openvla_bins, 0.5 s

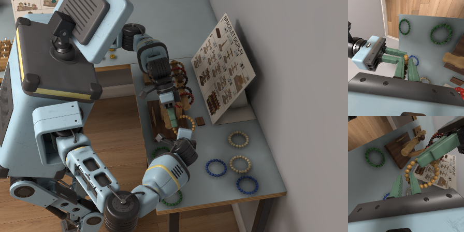R 30 78 1701, -1 -21 98, 16 -96 -21, 20. L 1 27 1697, 25 94 21, -1 -21 98, 10. Base. Camera 1481, 1 -67 -74

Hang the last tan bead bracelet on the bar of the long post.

129 133 113 126 128 128 47 128 128 128 128 128 128 1 128 128 128
